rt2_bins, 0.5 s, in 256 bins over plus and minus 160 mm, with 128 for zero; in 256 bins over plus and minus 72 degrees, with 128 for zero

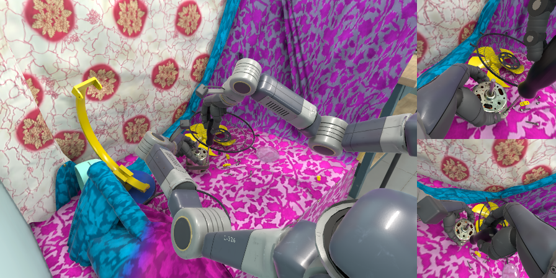R 623 -39 186, 4 11 -99, 96 -27 1, 19, tips 16 30 123, 23 62 124, 6 65 125, -10 42 56, -22 42 51. L 675 -15 60, -28 -58 -76, -91 43 0, 68, tips 15 -6 125, 24 -88 126, 7 -89 126, -11 -43 56, -22 -42 51. Camera 73 441 675, 61 -52 -59, -66 -75 -2

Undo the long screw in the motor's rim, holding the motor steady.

0 132 140 129 117 132 231 247 128 133 126 128 125 127 127 126 127 128 128 128 128 128 128 128 128 128 128 128 128 113 128 128 128 128 128 128 128 128 128 128 128 128 128 128 128
